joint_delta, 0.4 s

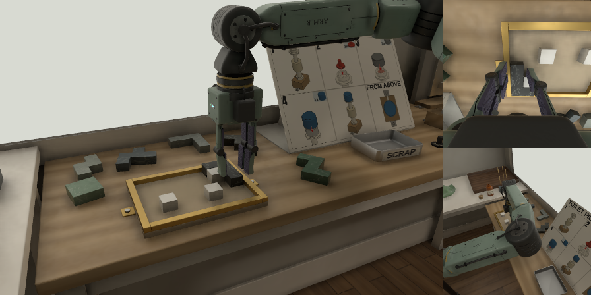R joints 23 108 -88 108 -73 87 82, 623 251 52, 0 0 -100, -5 100 0, 37. Torso joints 541. Base. Camera 94 480 344, 85 -33 -41, -36 -93 0

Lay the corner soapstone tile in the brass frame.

R461506497336509547382509
